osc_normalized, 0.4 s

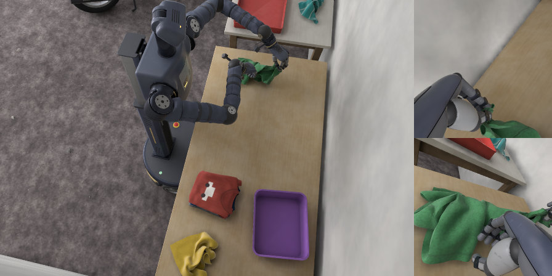R 373 292 853, 1 2 -100, 58 82 2, 25, tips 16 29 124, 21 69 125, 4 70 125, -13 69 121, -27 72 109. L 551 326 932, 16 -7 -98, -90 41 -18, 0, tips 15 -39 125, 20 -53 126, 4 -52 125, -13 -47 122, -28 -49 109. Base. Camera 469 -887 2382, -13 43 -89, 97 24 -2

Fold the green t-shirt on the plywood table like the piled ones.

[0.009, 0.045, -0.210, 0.027, -0.011, 0.003, 0.37, 0.000, 0.000, 0.000, 0.000, -0.008, 0.002, 0.000, -0.007, -0.002, 0.000, 0.000, 0.000, 0.000, 0.000, 0.000, 0.000, 0.000, 0.000, 0.000, 0.000, 0.000, 1.00, 0.000, 0.000, 0.000, 0.000, 0.000, 0.000, 0.000, 0.000, 0.000, 0.000, 0.000, 0.000, 0.000, 0.000, 0.000, 0.000, 0.000, 0.000]
